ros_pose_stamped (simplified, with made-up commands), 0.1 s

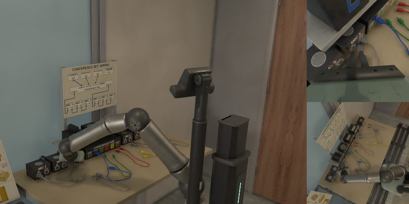R 608 198 25, 46 -51 -72, -74 -67 0, 14. Base. Camera -650 1101 806, 62 -73 -28, -76 -65 4
pose: {position: {x: 0.6084, y: 0.1981, z: 0.0248}, orientation: {x: 0.848, y: -0.377, z: 0.341, w: 0.151}}
gripper: {position: 0.0139}
base: {forward: 0.0000, left: 0.0000, turn_left: 0.000}

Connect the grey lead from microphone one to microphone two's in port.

pose: {position: {x: 0.6103, y: 0.1978, z: 0.0179}, orientation: {x: 0.848, y: -0.377, z: 0.341, w: 0.150}}
